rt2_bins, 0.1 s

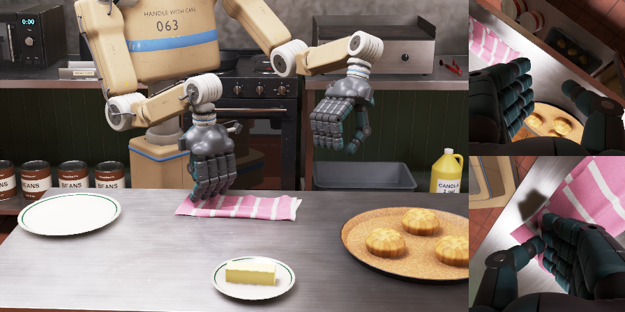R 491 -209 939, 2 0 -100, 100 -9 2, 0, tips 0 -17 180, 43 3 183, 14 3 183, -14 3 183, -43 3 183. L 655 119 1033, 7 -42 -91, 26 89 -39, 50, tips 0 40 180, 43 -36 183, 14 -36 183, -14 -36 183, -43 -36 183. Camera 1706 -1188 1592, -70 62 -34, 67 75 -1

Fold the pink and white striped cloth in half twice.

0 132 127 134 131 124 126 254 128 128 128 128 128 128 128 128 128 128 128 128 128 128 128 128 128 128 128 128 128 174 128 128 128 128 128 128 128 128 128 128 128 128 128 128 128
